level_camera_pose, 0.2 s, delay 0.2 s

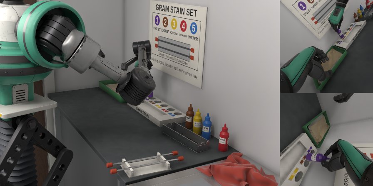R 50 436 1569, 50 82 26, -46 0 89, 5, tips 15 32 124, 15 60 125, 7 45 62, -10 43 56, -22 42 51. L -211 406 1699, 24 97 0, -97 24 -1, 34, tips 15 -23 124, 21 -72 125, 4 -72 125, -13 -72 122, -27 -74 109. Base. Camera 1422, 0 31 95, 100 -1 0
R512609642550582526454500589005t500500500i500500500m500500500r500500500l500500500 L447602675524597500403524499034t500500500i500500500m500500500r500500500l500500500 B500500500

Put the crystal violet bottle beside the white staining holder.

R515610653550582527453499589000t501513496i502487495
